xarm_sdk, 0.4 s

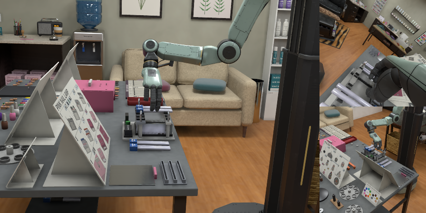R 544 36 130, 2 1 -100, 0 100 1, 26, tips 19 33 149, 30 79 150, 8 79 150, -13 49 76. Base. Camera 677 1608 577, -10 -96 -27, -100 9 4
arm.set_servo_cartesian([544.0, 36.2, 130.2, 179.4, 1.4, -179.8])
arm.set_gripper_position(194)
arm.move_thumb(19.1, 33.3, 148.7)
arm.move_index(30.4, 78.8, 149.6)
arm.move_middle(7.9, 78.7, 149.6)
arm.move_ring(-13.4, 49.0, 76.2)
base.move(0.0, 0.0, 0.0)

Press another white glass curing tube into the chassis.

arm.set_servo_cartesian([548.6, 132.3, 112.3, 179.6, 2.2, -179.8])
arm.set_gripper_position(197)
arm.move_thumb(19.1, 33.1, 148.8)
arm.move_index(30.2, 78.9, 149.6)
arm.move_middle(7.9, 78.5, 149.6)
arm.move_ring(-13.4, 48.2, 79.8)
